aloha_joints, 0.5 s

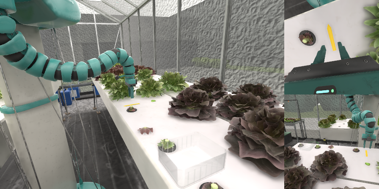R joints -103 16 30 14 40 -38 28, 345 364 69, 0 0 -100, -68 74 0, 40. Torso joints 804. Camera 804 -488 350, -39 88 -28, 92 39 -6
[-1.805, 0.281, 0.525, 0.242, 0.694, -0.671, 0.489, 0.36, 0.804]

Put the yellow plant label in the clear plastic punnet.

[-1.800, 0.277, 0.510, 0.235, 0.675, -0.657, 0.482, 0.33, 0.804]
